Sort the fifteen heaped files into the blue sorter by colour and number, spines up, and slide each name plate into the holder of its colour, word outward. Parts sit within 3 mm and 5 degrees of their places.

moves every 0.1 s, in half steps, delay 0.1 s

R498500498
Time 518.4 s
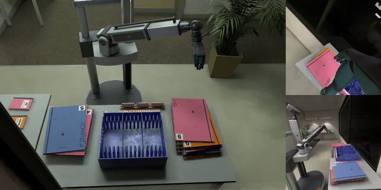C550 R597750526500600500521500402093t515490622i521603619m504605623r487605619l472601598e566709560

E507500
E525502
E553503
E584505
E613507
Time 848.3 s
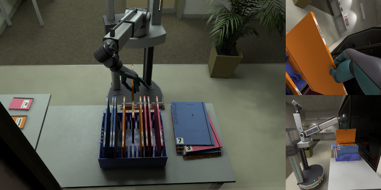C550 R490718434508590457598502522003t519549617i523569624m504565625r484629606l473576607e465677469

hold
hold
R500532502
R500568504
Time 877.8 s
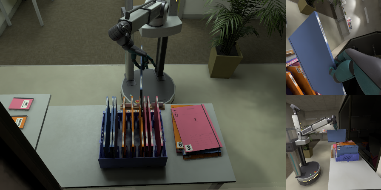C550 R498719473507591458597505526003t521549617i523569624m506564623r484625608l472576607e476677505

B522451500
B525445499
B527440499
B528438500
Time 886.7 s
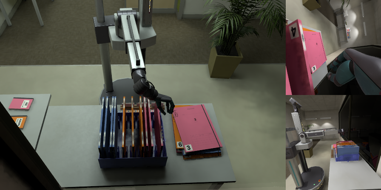C550 R547768437529583452589496546012t515534622i521561622m504562623r487562619l473564608e505726470

R624546506495492493500
R620556508497492492500
R614560507497494492500
R596554505497496494500
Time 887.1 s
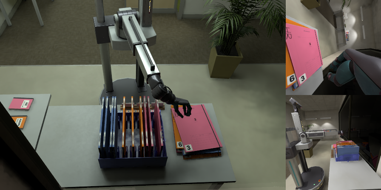C550 R570778439534581451586494550012t515534622i521561622m504562623r487562619l473564608e521734470

R574542503496496496500
R542524502
hold
hold
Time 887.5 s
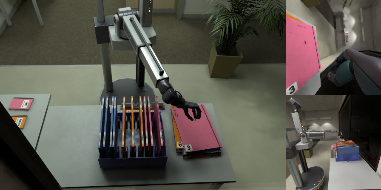C550 R584785440537579450585493552012t515534622i521561622m504562623r487562619l473564608e534742470

hold
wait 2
R496500498
hold
hold
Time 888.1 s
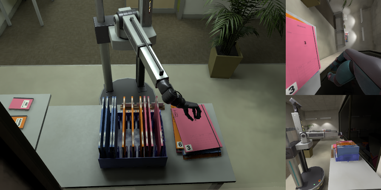C550 R583785439537579450585493552012t515534622i521561622m504562623r487562619l473564608e534743470

hold
B502502500
B508510500
B516521500
B524531500
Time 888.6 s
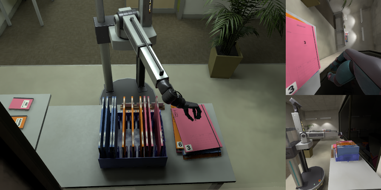C550 R585784438537578450585493552012t515534622i521561622m504562623r487562619l473564608e538743468

B531539499
B536545499
B539549500
B539550500
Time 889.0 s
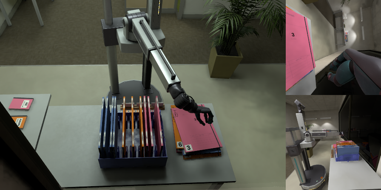C550 R605785429537579450585493552012t515534622i521561622m504562623r487562619l473564608e559743458

B538549499
B534544499
B528537500
B521527500
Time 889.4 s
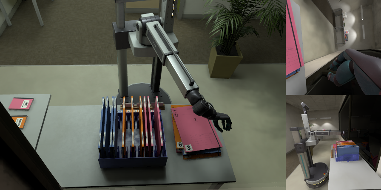C550 R628785418536579450585493552012t515534622i521561622m504562623r487562619l473564608e580742448

B513516500
R494496501
hold
hold
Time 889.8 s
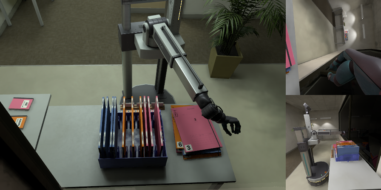C550 R634785415537579450585493552012t515534622i521561622m504562623r487562619l473564608e584742446

hold
hold
hold
hold
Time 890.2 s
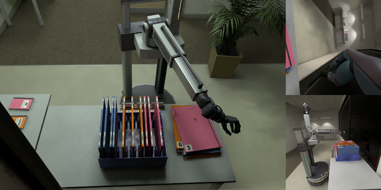C550 R634785415537579450585493552012t515534622i521561622m504562623r487562619l473564608e585743446

hold
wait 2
R491522489501510508500t500497500i500503501m500503500r500503500l500503500
R484548476500520516500t500496500i500504501m500504500r500504500l500504500
R477572466502530522500
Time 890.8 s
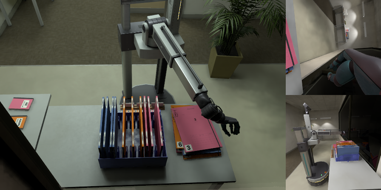C550 R632790413529581449589498546017t515532622i521563623m504564623r487564619l472566608e586745446

R474584461501536526500
R472590459501538528500
R472586459501536528500
R475574465501532526500
